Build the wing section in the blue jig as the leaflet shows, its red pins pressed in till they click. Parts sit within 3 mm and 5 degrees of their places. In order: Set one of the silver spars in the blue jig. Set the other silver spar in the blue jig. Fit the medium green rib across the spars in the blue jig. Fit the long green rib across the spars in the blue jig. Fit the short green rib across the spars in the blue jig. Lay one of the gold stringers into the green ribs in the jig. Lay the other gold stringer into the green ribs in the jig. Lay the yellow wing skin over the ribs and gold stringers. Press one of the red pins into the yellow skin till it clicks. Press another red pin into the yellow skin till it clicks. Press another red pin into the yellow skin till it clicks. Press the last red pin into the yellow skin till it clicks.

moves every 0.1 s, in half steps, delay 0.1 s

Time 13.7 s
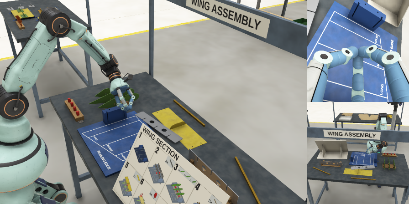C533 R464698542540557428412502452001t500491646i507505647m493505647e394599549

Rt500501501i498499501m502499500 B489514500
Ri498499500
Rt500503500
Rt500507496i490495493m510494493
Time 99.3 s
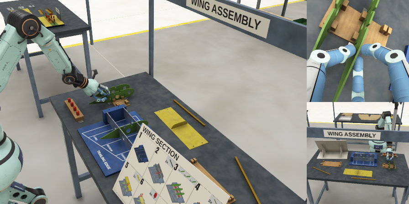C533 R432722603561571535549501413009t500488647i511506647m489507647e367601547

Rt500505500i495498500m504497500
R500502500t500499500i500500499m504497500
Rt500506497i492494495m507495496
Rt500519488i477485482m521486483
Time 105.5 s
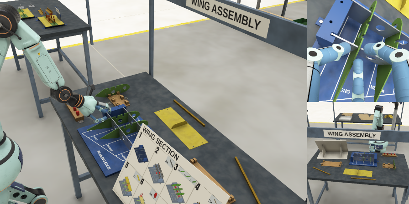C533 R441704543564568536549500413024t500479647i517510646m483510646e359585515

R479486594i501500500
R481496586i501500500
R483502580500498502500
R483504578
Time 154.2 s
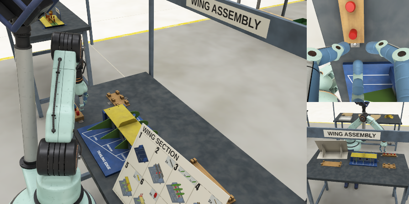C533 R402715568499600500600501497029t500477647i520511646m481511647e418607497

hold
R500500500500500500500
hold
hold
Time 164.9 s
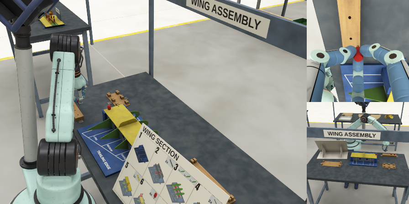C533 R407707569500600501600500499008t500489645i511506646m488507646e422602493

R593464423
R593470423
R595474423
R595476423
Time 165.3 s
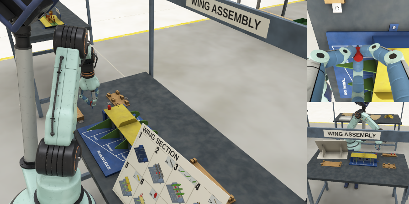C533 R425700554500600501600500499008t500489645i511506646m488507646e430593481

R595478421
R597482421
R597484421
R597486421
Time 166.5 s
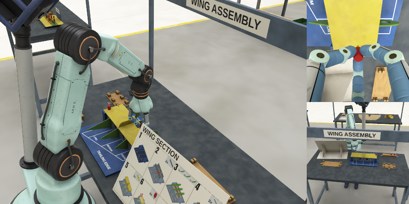C533 R487697502499600501600501499008t500489645i511506646m488507646e443581448

R532540476
R514526490
hold
hold
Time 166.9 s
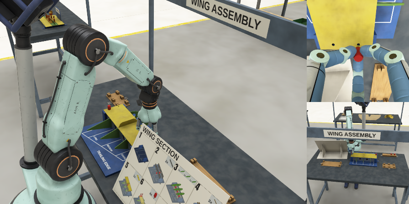C533 R494704497500600500600500499008t500489645i510506646m488507646e448583450

hold
R500502502500500498500
hold
R500506500500500498500
R500508500
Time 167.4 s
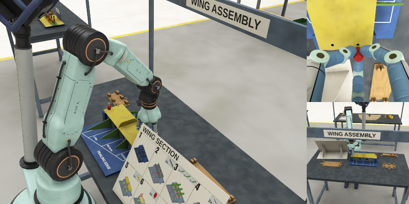C533 R494704497501600500600499499008t500489645i510506646m488507646e448583450

R500510500
R500512500
hold
hold
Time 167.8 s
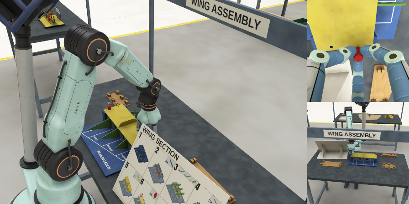C533 R494706497501600500600499499008t500489645i510506646m488507646e449584451

hold
R500510500t500526482m536480467
R500518500
R500520500
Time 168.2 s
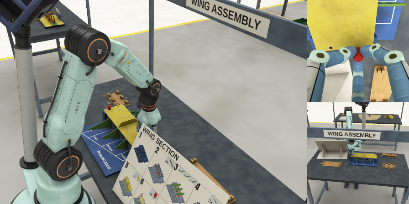C533 R494707497501600500600499499008t500489645i510506646m488507646e449584451

R500520500
R500520498
R500520500t500527481i465479467m535479468
R500520500
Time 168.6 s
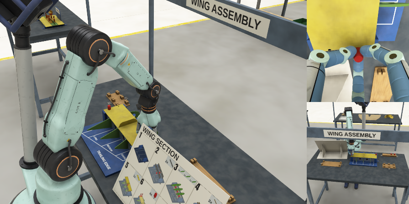C533 R494709497502600500600498499008t500489644i510506645m489507645e450584453

hold
R500510500
R500506500
R500502500
R500500500
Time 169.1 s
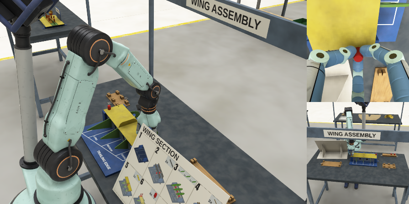C533 R494709497501600500600499499008t500489645i510506645m488507645e451585453

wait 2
R500498500t500515491i480488486m521488486
Rt500501500i499500500m501500500
R500496500t500498500i502501500m498501500
R500492500t500496500i503502500m497502500
R500476500t500493500i507504500m494503500
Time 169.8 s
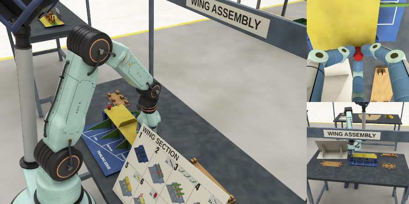C533 R494709497501600500600499499014t500486645i513507646m486508646e450584453

R494458504t500491501i508505500m494503500
R472452524t500494501i505503500
R449456547
R425470567
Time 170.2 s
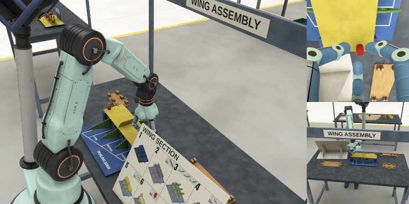C533 R488699503502600500600498499029t500478646i519511646m480511646e445582449

R409484579
R403494585
R401500587
R401506585
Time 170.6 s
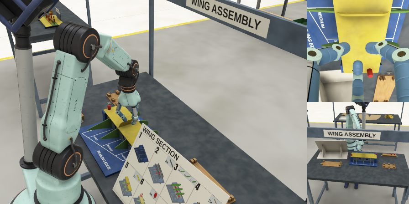C533 R470697518502600500600498499029t500478646i519511646m480512646e442582453

R399508587502500504500
R399510587
R401512587
R401514585
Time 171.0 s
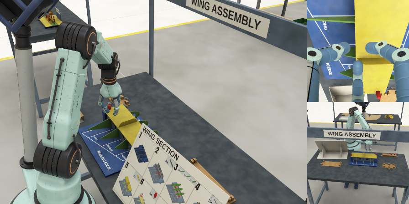C533 R448698537501600500600499499029t500478646i519511646m480512646e439585464

R401516587
R403520587
R401522587
R401522585
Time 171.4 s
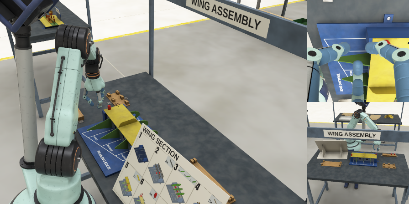C533 R427701556501600500600499499029t500478646i519511646m480512646e432592479

R403524587
R403526587
R403530585500500502500
R407534581
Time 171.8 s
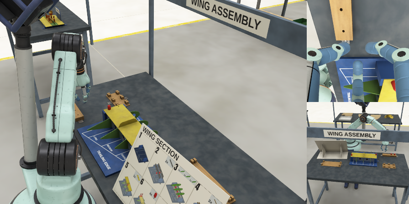C533 R403707577501600499600499499029t500478646i519511646m480512646e418609499

R415538577
R435538559
R459534537
R482520518
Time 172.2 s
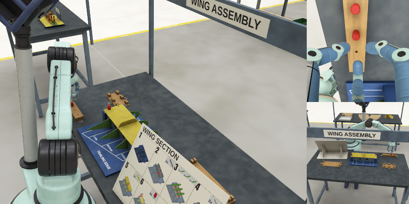C533 R389714589501600499600499499029t500478646i519511646m480512646e410623508

hold
hold
R500500500
R500504500t500504500i497498500m504498500
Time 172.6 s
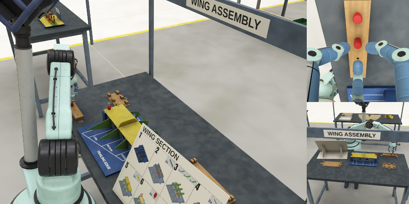C533 R388715590500600500600500499029t500478646i519511646m480512646e409626510

R500518500
R500534502t500504500i497498500
R500540502t500504500i497498500m504498500
R500536500t500504500i497498500m504498500
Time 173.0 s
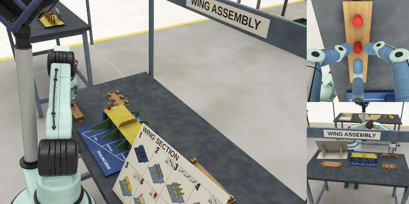C533 R388722590500600500600500499020t500482646i516509646m484509646e408629511

R500522500t500504500i497498500m504498500
Rt500504500i496498500m504498500
Rt500504500m499500500
Rt500499500i496498500m499500500
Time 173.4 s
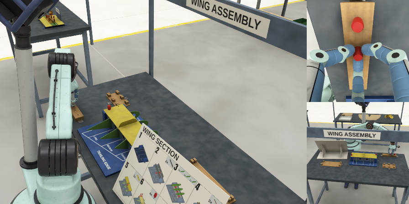C533 R388724590500600500600500499013t500486647i513507647m487508647e408630512

Rt500506497i493496496m508495496
Rt500517490i480488486m524486485
Rt500524486i474484479m530483478
Ri474485480
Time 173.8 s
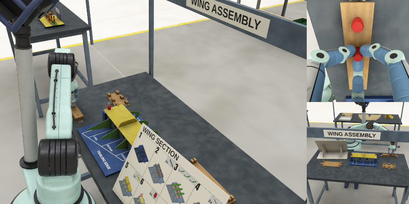C533 R388724590500600500600500499010t500487646i511506645m488507646e408630512

Rm527484479
Rt500521487m527483479
R500496500
R500476500
R504456496
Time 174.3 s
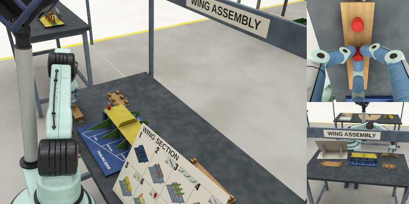C533 R388724590500600500600500499009t500488646i511506645m488507646e408630512

R522442478
R543442455
R565448433t500523486i473485479m529482477
R579458417
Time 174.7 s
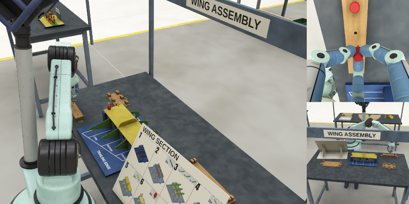C533 R394712584500600500600500499009t500488646i511506645m488507646e415614503

R585468411t500525483i470483475m532480473
R587472409t500528480i467481470m534479468
R589478409t500529479i466481468m536478466
R589482409
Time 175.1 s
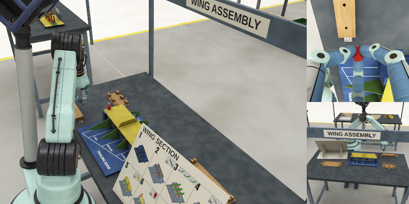C533 R413705564500600501600500499009t500488645i510506645m489508646e426597487

R591484407
R589484409
R589486409
R589490407
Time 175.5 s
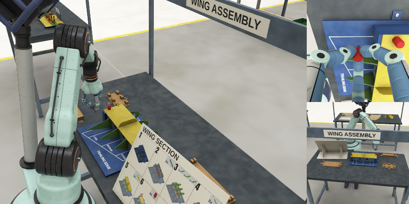C533 R430702547500600501600500499008t500489645i510506645m489508646e433589474

R589492409
R589492409
R589494411
R591498409
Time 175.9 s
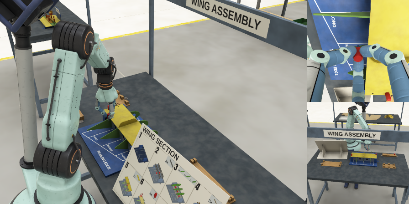C533 R449700526500600501600500499008t500489645i510506645m489508646e438583458

R591500407
R589502411
R589506413
R583512419
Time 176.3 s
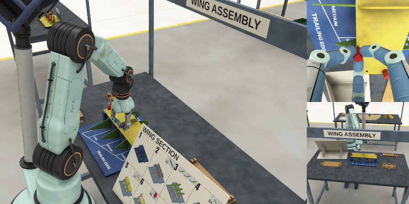C533 R468699506499600501600501499008t500489645i510506645m489508646e439580446

R563518437
R541520459
R522514482m535477466
Rt499526482i469482472m533478469
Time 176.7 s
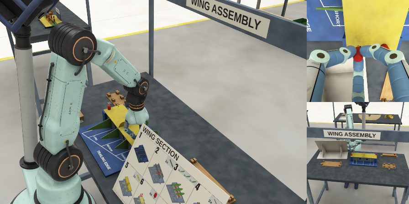C533 R482703491500600500600500499008t500489645i510506645m489508646e442580444

Rt499521487i474485480m528481477
Rt499520488i476486482m527481479
Ri475486481
R500502500498500500500
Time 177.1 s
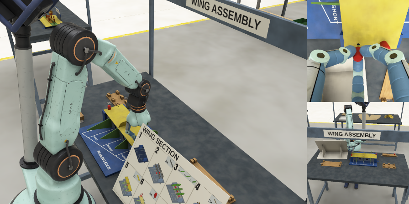C533 R483703491500600500600500499009t500488645i510506645m488507646e442580444

R500504500
R502506500498500500500
R500508500
R500510500
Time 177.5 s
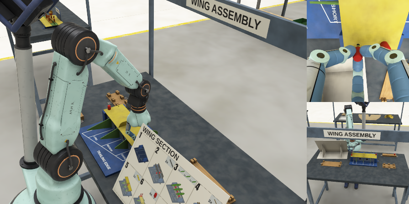C533 R483705491500600499600500499009t500488646i510506645m488507646e442580445

R500512500
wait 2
Rt499524484i472484477m530480474
Rt499527482i470482473m533479470
R500504500t499529479i467481469m536477465
R500510500t499529479
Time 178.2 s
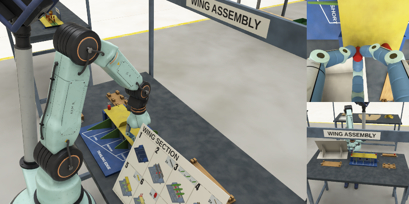C533 R483706491500600499600500499009t500488645i510506645m488507646e443581446

R500516500t499529480
R500520500t499529480
R500518500
R500518500
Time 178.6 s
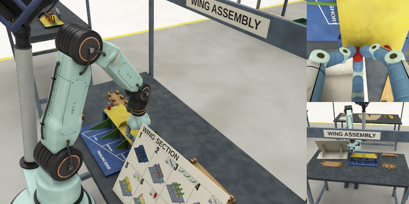C533 R483708491500600499600500499008t500488645i510506645m488507646e445581448

R500520500
hold
Rt500529479i467481469m536479467
R500510500
R500506500
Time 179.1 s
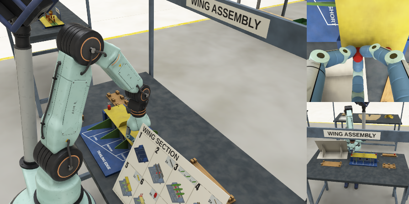C533 R483709491500600499600500499008t500489645i510506645m488508645e445582448

R500502500
R500500500
hold
R500500500
Rt500524484i471483476m531481474
Rt500520488i475485481m527483480
Rt500516492i481488487m521487486
R500498500t500506497i493496496m508495496
Rt500499500i500501500m500501500
R500498500t500498500i502502500m498502500
R500494500t500496499i503502499m496502499
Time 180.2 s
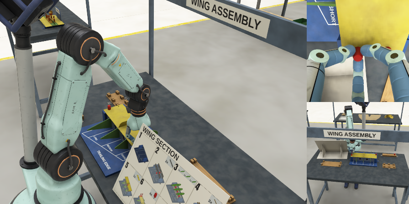C533 R483709491500600498600500499013t500486646i512507646m487509647e445582448

R500478500t500492500i507504500m494503500
R496464504t500492500i507504500m494502500
R478464522t500495501i505503501
R455470547
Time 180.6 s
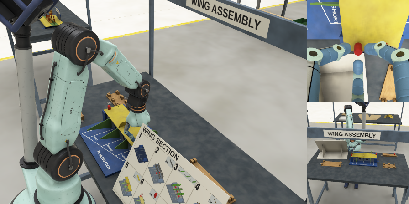C533 R482704492500600499600500499027t500478646i518511645m481511646e442580445

R435480571t500499501i501500501
R421486587
R417490589
R415492591
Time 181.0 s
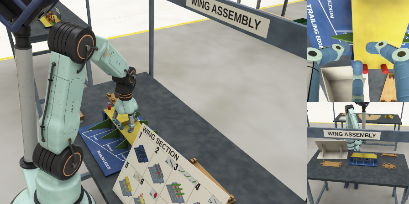C533 R467699508501600498600499499030t500477647i520512646m480511646e440580447

R415496591
R415498593
R415500591502500502500
R415500591
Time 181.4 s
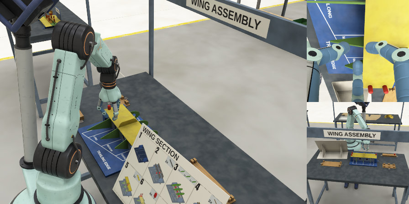C533 R449698528501600498600499499030t500477647i520511647m480511646e438583458

R413502593
R415504593
R413506593
R415508591
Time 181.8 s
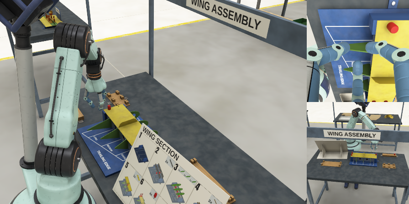C533 R428698551501600498600499499030t500477647i520511647m480511646e431591477

R415510593
R415510593
R413512593504500500500
R415516591
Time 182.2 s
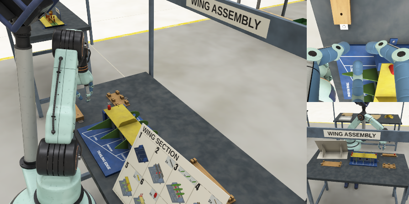C533 R411700568501600498600499499030t500477647i520511647m480511646e425599489

R419520589
R421524587
R429526577
R439528567502500502500
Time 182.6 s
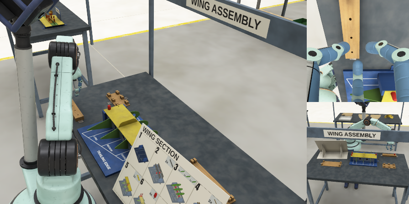C533 R392705589501600499600499499030t500477647i520511647m480511646e411621507

R449532559
R457538549
R470540532
R484536518
